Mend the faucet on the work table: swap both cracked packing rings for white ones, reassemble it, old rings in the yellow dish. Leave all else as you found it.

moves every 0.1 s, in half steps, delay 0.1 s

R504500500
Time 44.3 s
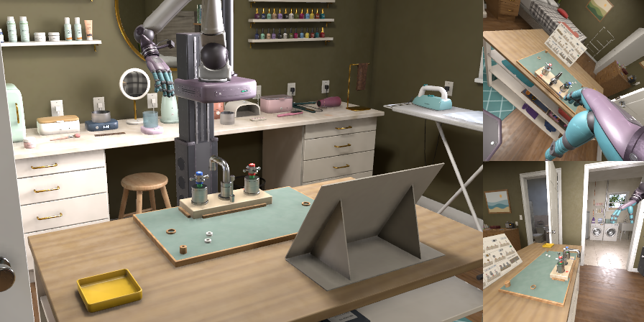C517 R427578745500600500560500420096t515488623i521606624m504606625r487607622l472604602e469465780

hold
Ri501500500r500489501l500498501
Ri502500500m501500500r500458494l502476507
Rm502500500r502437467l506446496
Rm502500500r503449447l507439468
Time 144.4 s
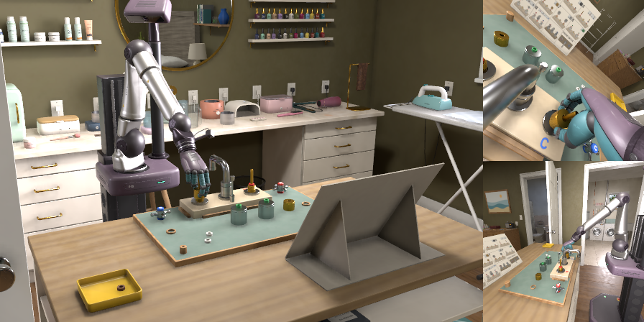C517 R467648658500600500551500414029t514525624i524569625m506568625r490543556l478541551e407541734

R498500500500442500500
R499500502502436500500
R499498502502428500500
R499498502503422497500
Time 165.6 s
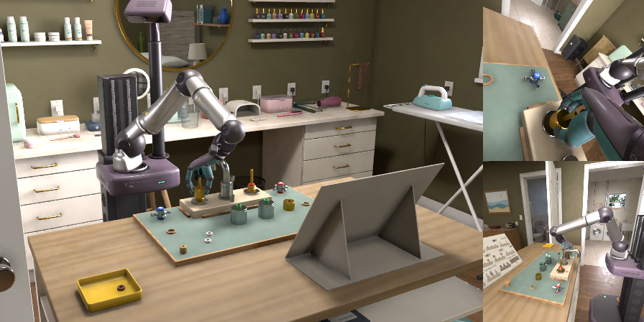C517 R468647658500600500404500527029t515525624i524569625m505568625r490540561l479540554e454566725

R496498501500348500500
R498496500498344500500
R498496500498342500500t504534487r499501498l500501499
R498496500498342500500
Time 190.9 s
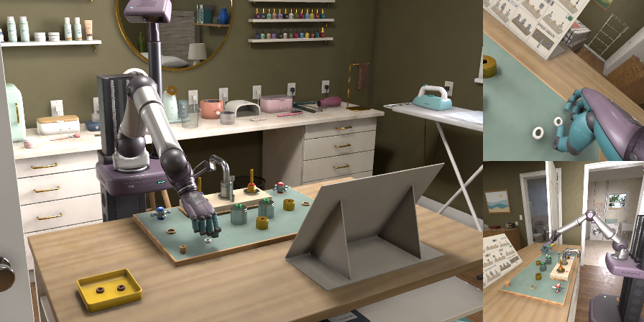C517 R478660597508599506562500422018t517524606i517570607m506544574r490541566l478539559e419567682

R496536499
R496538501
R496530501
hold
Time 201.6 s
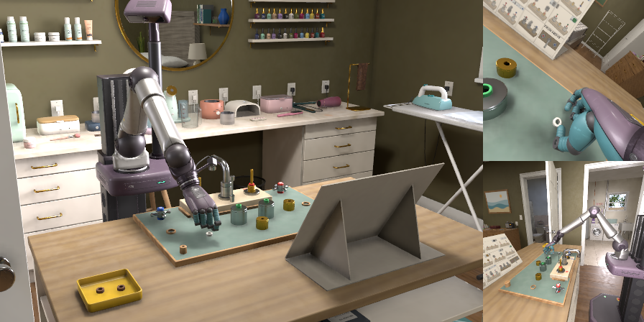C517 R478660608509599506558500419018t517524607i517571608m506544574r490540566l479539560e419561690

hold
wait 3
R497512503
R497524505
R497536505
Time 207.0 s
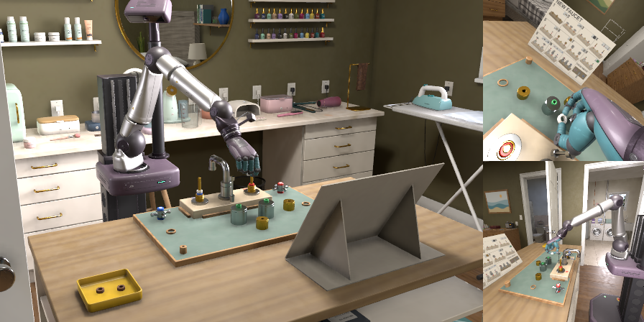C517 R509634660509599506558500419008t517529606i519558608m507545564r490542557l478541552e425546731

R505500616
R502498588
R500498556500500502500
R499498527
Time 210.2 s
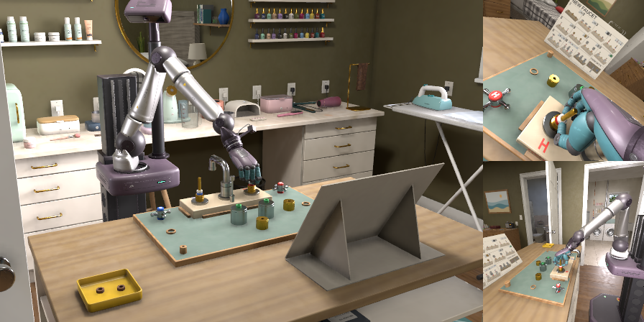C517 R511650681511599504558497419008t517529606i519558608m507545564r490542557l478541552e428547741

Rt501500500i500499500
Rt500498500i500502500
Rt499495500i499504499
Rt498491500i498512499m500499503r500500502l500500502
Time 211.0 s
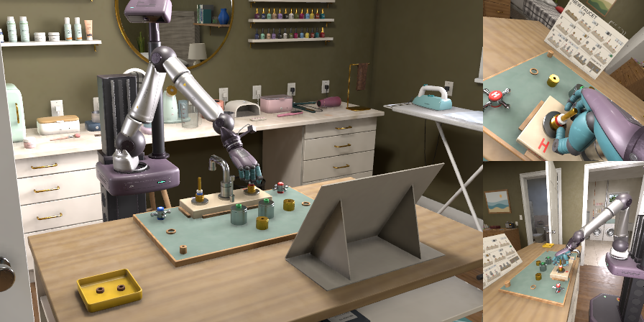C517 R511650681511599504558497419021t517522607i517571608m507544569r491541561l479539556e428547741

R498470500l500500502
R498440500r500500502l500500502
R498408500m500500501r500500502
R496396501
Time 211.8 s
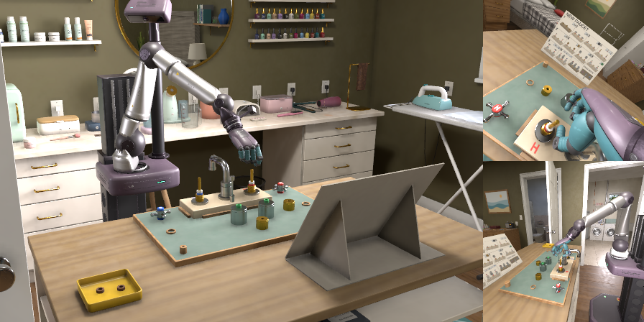C517 R511632681511599504558497419019t517524606i517571608m507544574r491540565l478539559e418543741

R498490500
hold
hold
hold
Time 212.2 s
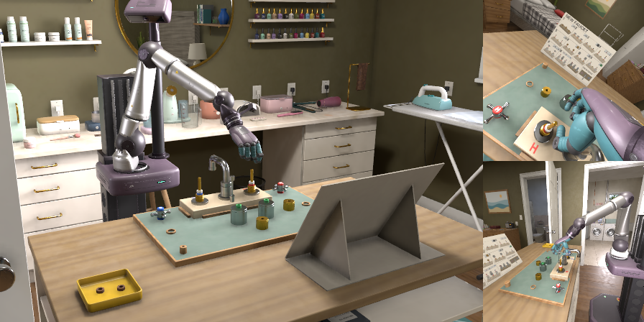C517 R511629681511599504558497419019t517524606i517571608m507544574r491540566l478539559e417543741

Rt500499501i500501502m500500501
Rt501495509i500508511m499501512
Rt502482517i501521517m498513534
Rt499471515i505529513m499543547
Rt500471507i505523505m501557537
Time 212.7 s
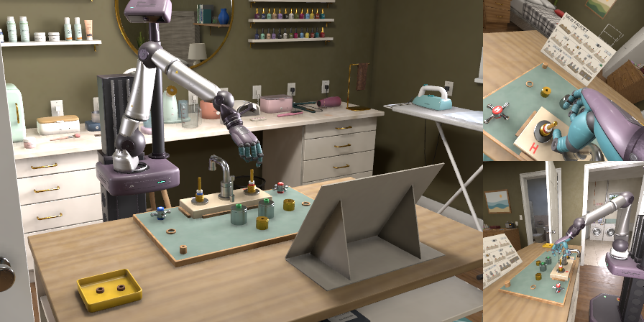C517 R511629681511599504558497419030t518517616i516581620m506545589r491540566l478539559e417543741

Rt498482501i506511501m502547517
Rt498492499i503505499m501526502
Rt498497499
hold
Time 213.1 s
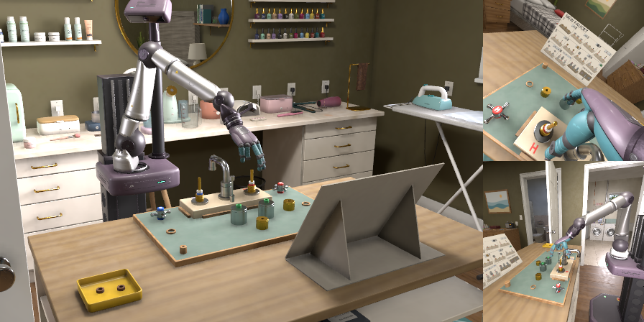C517 R511629681511599504558497419096t516489623i523604625m506602626r491540566l478539559e417543741

R501492498498494500500
R511482493496484501500
R527476485494464501500t500517502i500484502m500488500
R544480477492440502500
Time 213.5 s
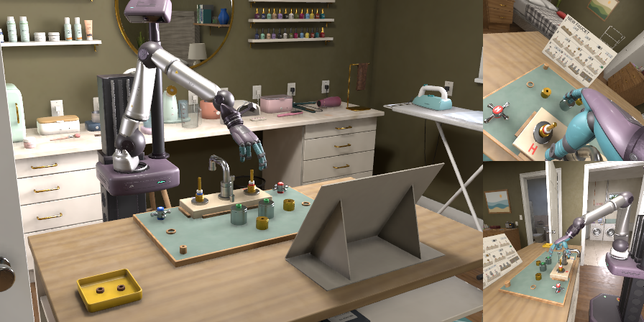C517 R512628681510599504561497421096t515488623i523605624m506606625r491540566l478539559e417543740

R558488467490422502500t500515501i500486501m500488500
R568494460490406502500t500511500i500490500m500488500
R575496454490398502500t500511500i500491500m500488500
R583496452490390502500t500506500i500490500m500488500
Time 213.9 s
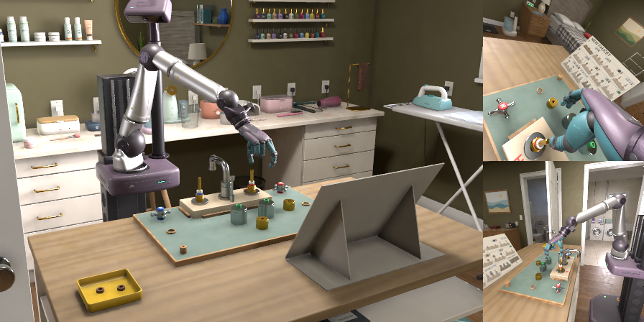C517 R520627676506600503587496451064t515508625i523586626m506588625r491540566l478539559e420545731

R586500449492384502500t500504500i500497500m500495500e570576352
R588518449494380501500t500503500i500497500m500495500e589604347
R586544449495380503500
R574582457497398503500i500497499
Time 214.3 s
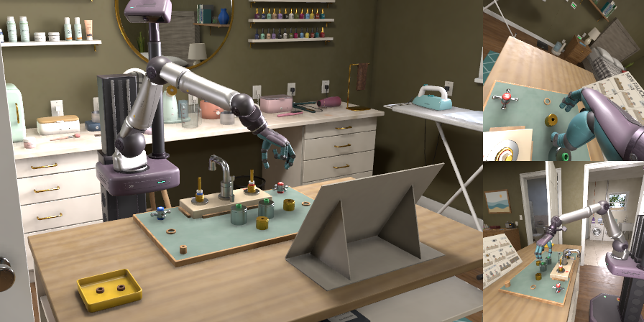C517 R534628669502600501600498508050t515514625i523579626m506579626r491540566l478539559e430554710

R555610465499420502500i500499500
R531616478498448500500
R515600488
R505568495
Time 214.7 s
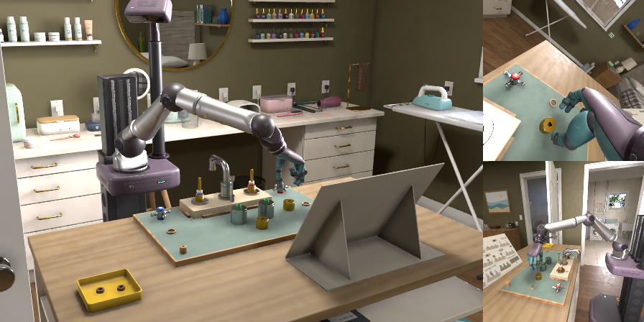C517 R542641664500600500589500545048t515515625i523578626m506578625r491540566l478539559e444574693

hold
R498516500500498500500
hold
hold
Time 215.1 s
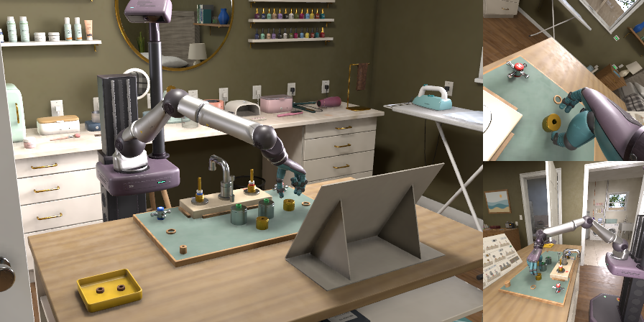C517 R543650663500600500586500550048t515515625i523578626m506578625r491540566l478539559e446579690

hold
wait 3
R498514500
R498532500t500505500i500494500m500495500
R496550501
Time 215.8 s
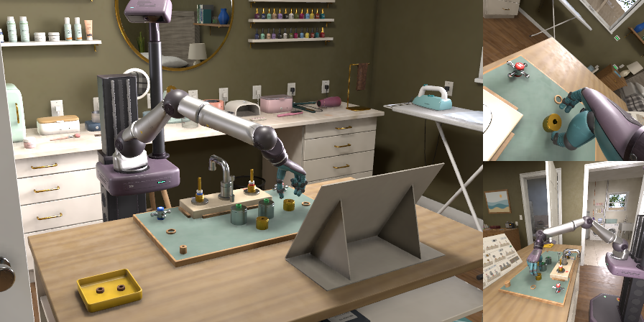C517 R543651663500600500586500551047t515515625i523578626m506578625r491540566l478539559e447580690

R496554501t500505500i500493500m500495500
R496542501t499505500i500493500m500495500
Rt499505500i500493500m500495500
Rt500502500i500498500m500495500
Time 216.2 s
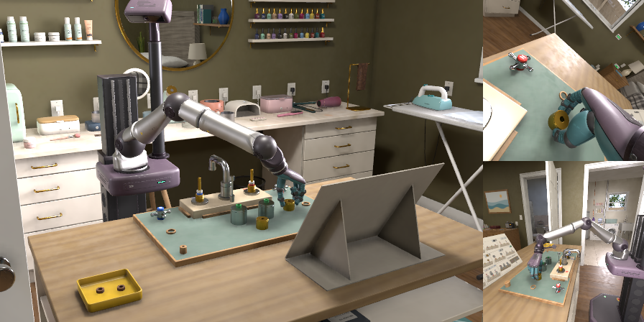C517 R543658663500600500586500551035t515521625i523570626m506572625r491540566l478539559e447582689

Rt500500499i500499499m500495500
Rt501509498i500493498m500497499
Rt501518496i499488497m500494497r499500497l501500498
R496500501t502525494i498486497m500491496
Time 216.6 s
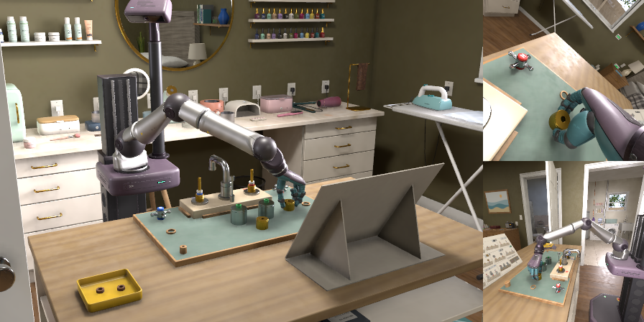C517 R543659663500600500586500551032t515522624i524568626m506568626r491540565l478539559e447582688

Rr500500497l501500497
Rr500500497
Rt502522494i498486496l501500498
Rr500500497l500500498
hold
R496496501r500501497l500500498
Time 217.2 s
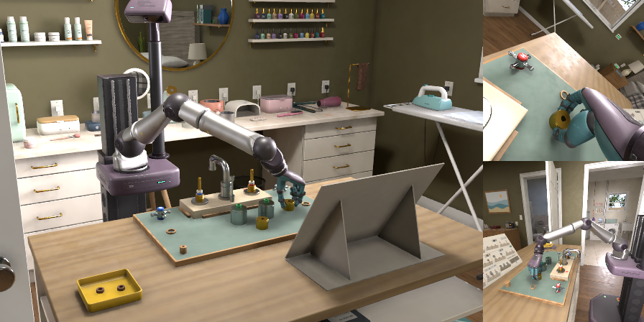C517 R543659663500600500586500551030t515523624i524568626m506568625r490540560l479540555e447582688

R496478501
R495454503500498500500r500501498l500501498
R489414507500492498500t501516496i499490497m500494498r500501498l500501498
R479384514500482498500
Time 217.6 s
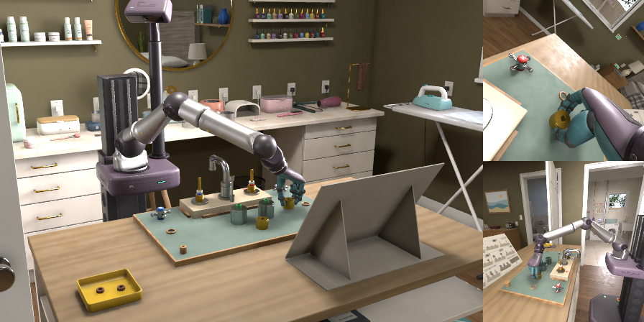C517 R543656663500600500586500551030t515523624i524568626m506568625r490541558l478540553e447582689

R459366525500466500500t502517496i498489497r499501499l500501499
R437366537500448500500t502520495i498489497m500493497r499501499l500501499
R414382551500426502500t503522494i498488497m500492497r500502499
R394406562500408500500t503523494i498487497m500491497
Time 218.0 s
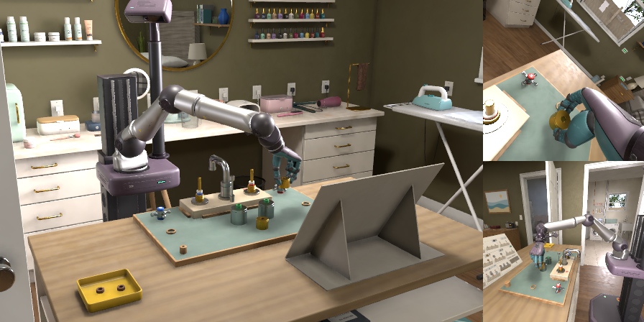C517 R539640666500600500578500562030t514523624i524568626m506568625r490542556l478541551e443576691

R380436570500394502500r500501500
R374460573500390502500
R389478565502402501500
R409488554502420501500e483476515
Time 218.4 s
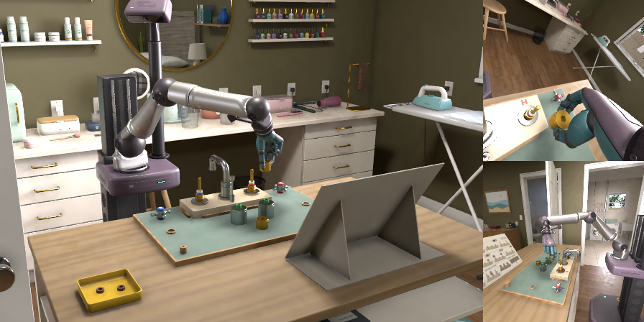C517 R520628677500600499533501594030t514523624i525568626m506568625r490543556l478542551e438570692

R441494536502448501500
R466498519
hold
Rt503516496i498489497m500494498
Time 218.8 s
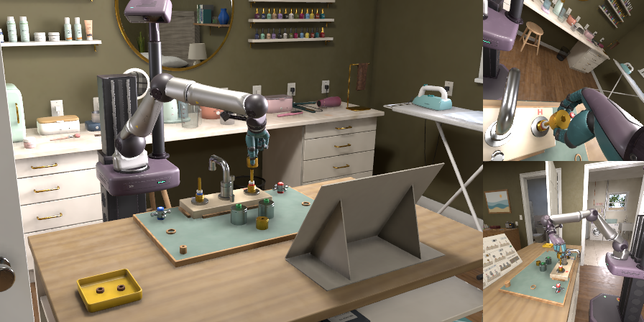C517 R512627682500600500507500600030t514523624i525568626m506568625r490543556l478542551e435566694

hold
hold
Rt503517496
hold
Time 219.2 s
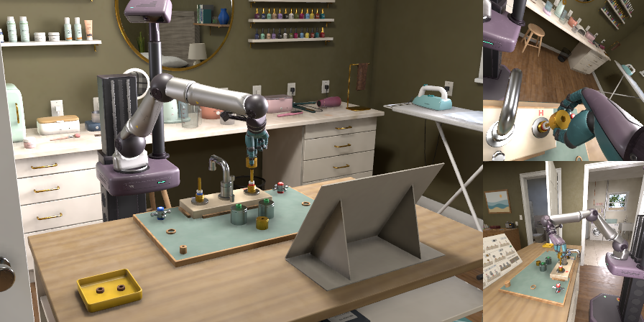C517 R511627682500600500505500600030t515523624i524568626m506568625r490543556l478542551e435566694

hold
R499506502500500502500
R501516504500498506500
R501530504
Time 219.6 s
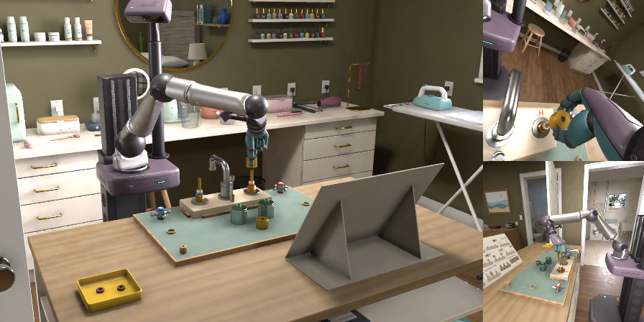C517 R511627682499600500505500600030t515523624i524568626m506568625r490543556l478542551e435567694

R501540504
R499540502500500502500
R496536501
R496526501
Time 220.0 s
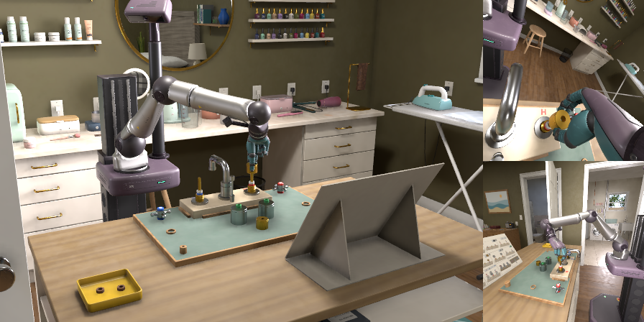C517 R512633683497600500504500600030t515523624i524568626m506568625r490543556l478542551e437569693

R496520501500498500500
R498518500500486500500
R498520500500472500500
R498528500500452500500
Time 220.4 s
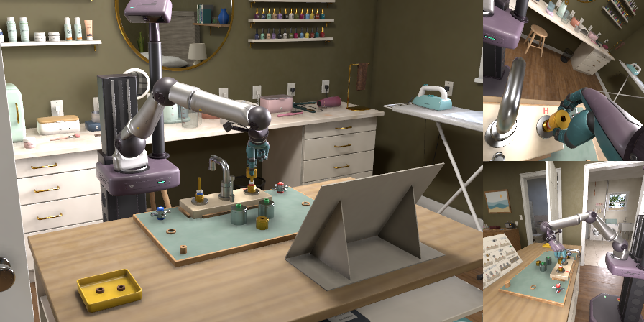C517 R511637683497600500501500600030t515523624i524568626m506568625r490543556l478542551e438570692

R497534503500436500500
R497538503500428500500
R497536503500428500500
R496532501501438498500
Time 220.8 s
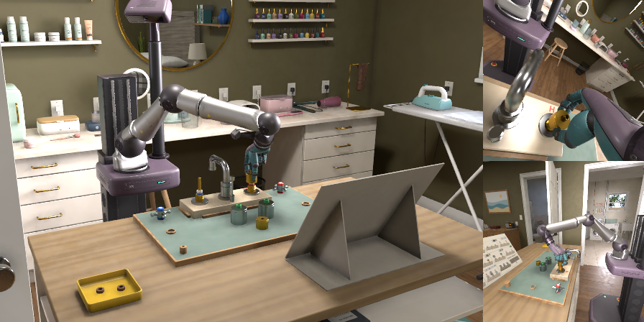C517 R511642683497600499471500596030t515523624i524568626m506568625r490543556l478542551e444575691

R496528501501450496500
R496518501501468496500
hold
hold
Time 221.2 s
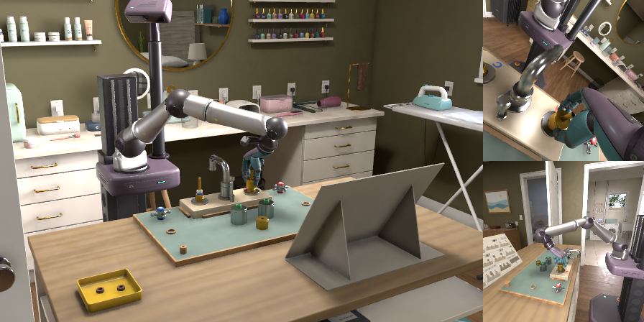C517 R511646683499600499447500585030t516522624i524568626m506568625r490543556l478542551e449580692

Rt502518496
Rt502520495i498487496m500493498
Rt502522494
R498502500500502500500t502523494i497486496m500492497
R498500499501514498500
R497500497501534498500
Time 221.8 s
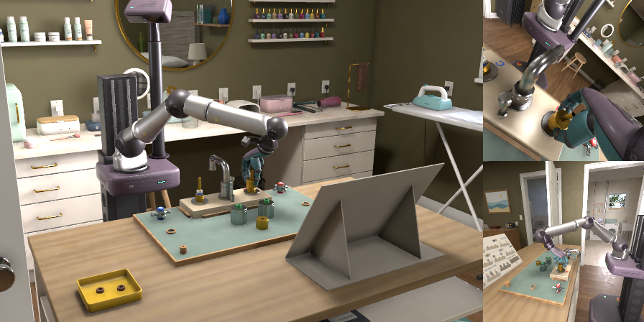C517 R511646683499600499446500584030t516523624i524568626m506567625r490543556l478542551e449580692

R497500497501570498500
R498500499500606498500
R498500499500634498500e411422500
R498500499500650498500
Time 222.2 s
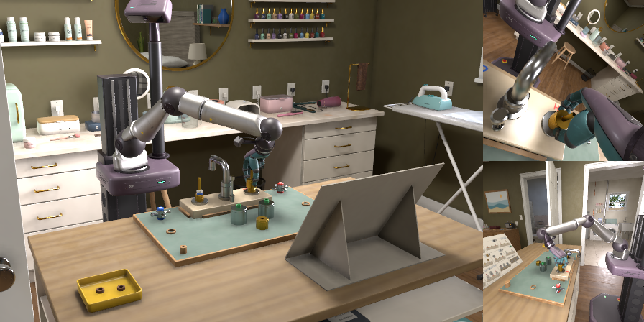C517 R511646683500600500469500595030t515523624i523568626m506568625r490543556l478542551e444577690

R498500499502656500500
R498500499502658500500
R498500499501656498500
R496500499500656498500
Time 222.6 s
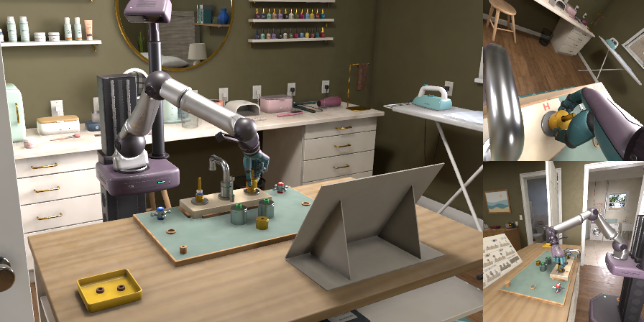C517 R511646683499600499545501589030t515523624i523568626m506568625r490543556l478542551e430563694

R496500499500654498500
R496500499500652498500
R496500499500636498500
R496500501500620498500
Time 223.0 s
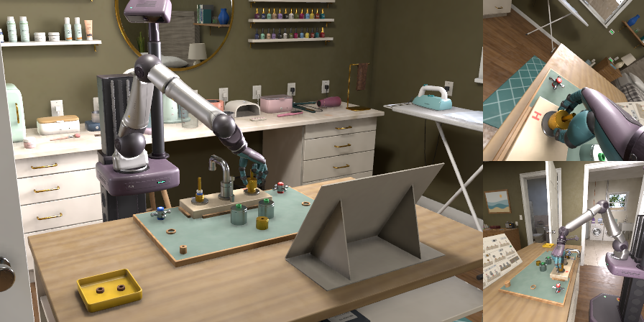C517 R511646682499600500595501530030t514523624i523568626m506568625r490543556l478542551e420551708

R496500501500606498500
R496500501498596499500
R497500503498590499500
R497500503498586499500e545504610
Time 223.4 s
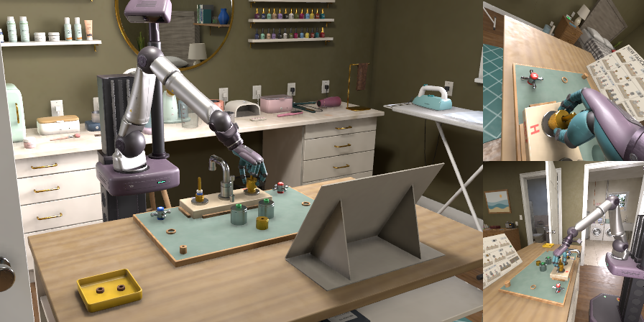C517 R511646682499600501596501471030t514523624i523568626m506568625r490543556l478542551e420546724

R497500503498586499500
R499502502498590500500t505523494e560524615
R499500502498596500500
R499500502499604502500
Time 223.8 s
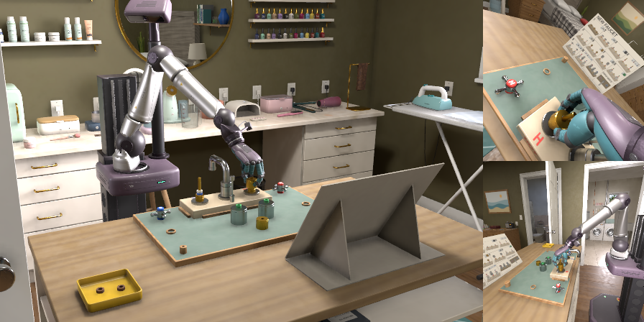C517 R511646682501600501577500436030t514523624i523568626m506568625r490543556l478542551e427547740

R499500502497618503500
R499500502497634503500e605586603
R499500502497644503500
R499500502497652503500
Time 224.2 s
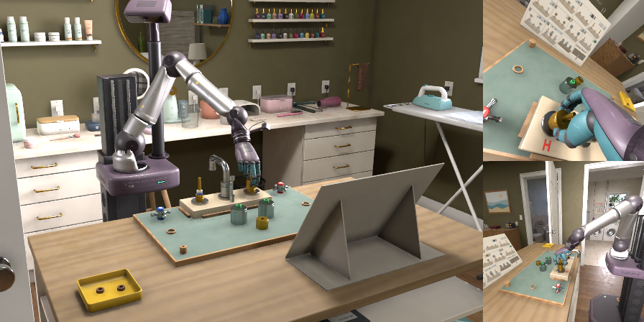C517 R511646682501600502524501403030t515523624i523568626m506568625r490543556l478542551e439555757

R500500502499654502500
R500500502499654502500
R501500504499654502500
R501500504500654502500
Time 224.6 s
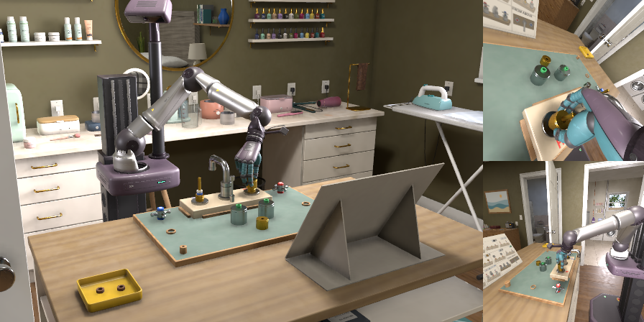C517 R511646682501600500457501410030t514523624i523567626m506568625r490543556l478542551e456570761

R500500502502654501500
R500500502503642503500t505516496i499490497m500494498
R500500502503604503500t502505499i500497499m500498499
Rt500498500i500501500m500501500
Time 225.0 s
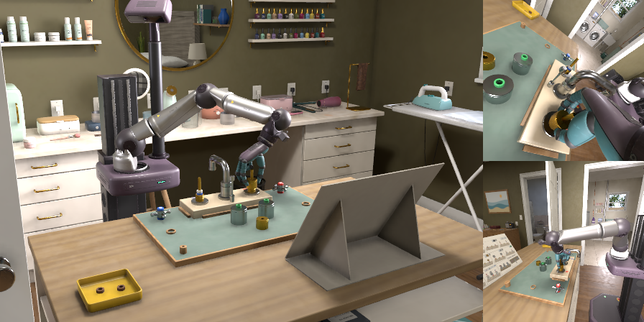C517 R511646682502600499403502477030t513523624i523568626m506569625r490543556l478542551e469584748

R499500502502524501500t501496500i499503500m500502500
R499500504502496501500t501494500i499506500m500504500
R499500504502450500500t502492500i500510499m500508500r500500503l500499501
R499498502500406500500t501496500m501508500r500498506l501498505
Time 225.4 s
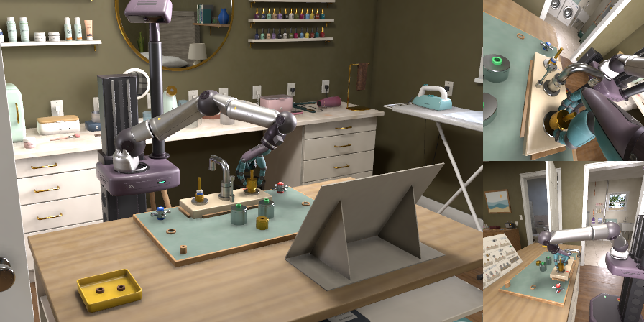C517 R511646682500600499400500502035t513521624i523571626m505571625r490543556l478542551e471588741

R497496503500370500500i501503500m501503500r500496505l500499504e452438611
R497496503498352500500r500498505l500500504
R496496501499344502500r500501503l501499504
R496498501497340503500r500501503l501499504
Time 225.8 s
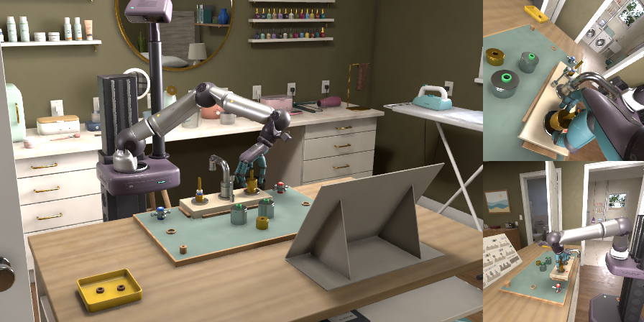C517 R512647682502600500409502459048t514516624i524579625m506578625r490540561l478540555e466580754

R497498503497340503500r500500502
R497498505496340501500
R497498505498340500500r500499501
R497500505498344500500
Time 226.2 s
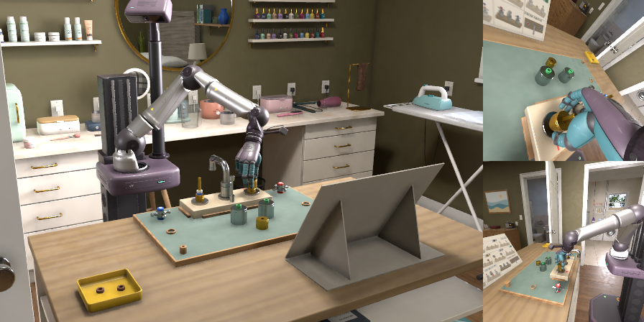C517 R511646682501600501476501403047t514516624i524578626m506577625r490541565l479539559e450564762

R497500505498358499500
R497498505498374499500
R499496504497388497500
R499492502497398497500e428466386
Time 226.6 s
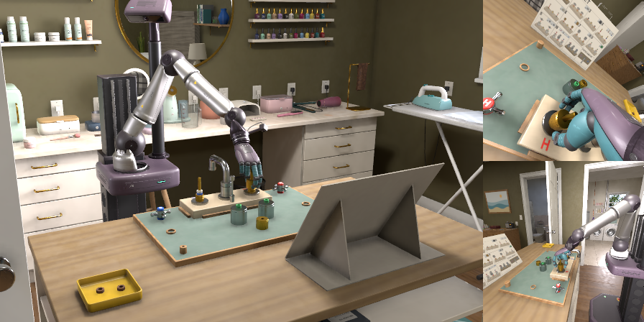C517 R511647682499600502542502409047t514516624i524578626m506577625r490540566l479539559e434550750

R498492500497406497500e437478392
R498492499497410497500e450490399
R500492498497410497500e455498396
R500492498500406498500e462506390
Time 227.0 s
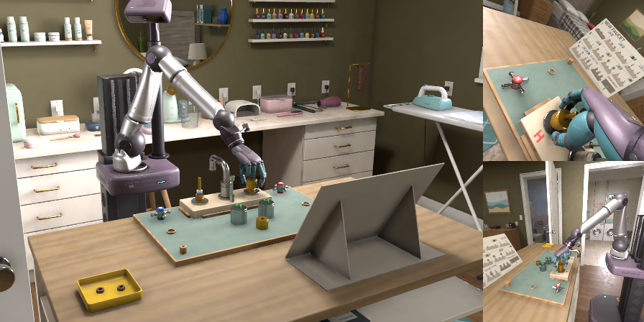C517 R511647683499600501585501448047t514516624i524578626m506577625r490540566l479539559e424546733

R500492498500400498500e470514390
R500494500501390498500
R500492500501374496500
R500494500503360495500
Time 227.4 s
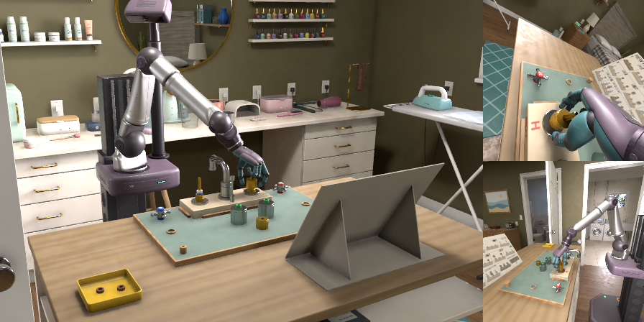C517 R511647682498600499599502488047t514516624i524578626m506577625r490540566l479539559e419547718

R498494500503350497500
R498496499503344497500
R496496499502342500500
R493498498502342500500
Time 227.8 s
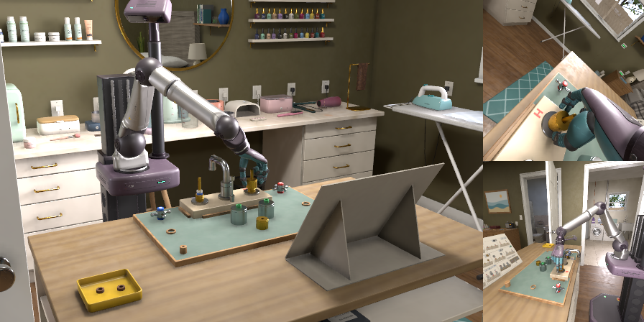C517 R512647683500600499577501564047t514516624i524578626m506577625r490540566l479539559e423556700

R493500496500342502500
R493500496500342502500t501505500i500494500m500495500
R495500497501342504500
R496500499501360504500i500494500m500495500
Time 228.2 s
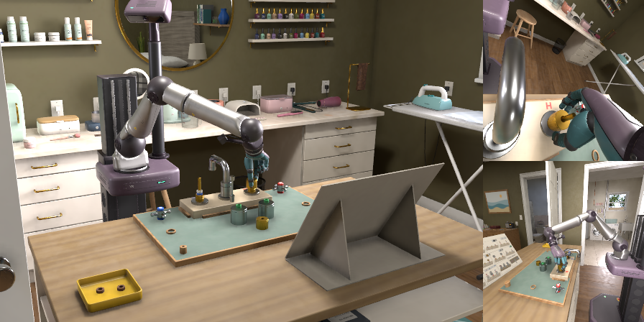C517 R512646683502600499516501599047t514516624i524578626m506577625r490540566l479539559e435570689

R496500499499402504500t500504500i500494500m500495500
Rt500504500i500494500m500495500
R496498499499476502500i500499499m500495500
Rt500501500i499497499m500499500
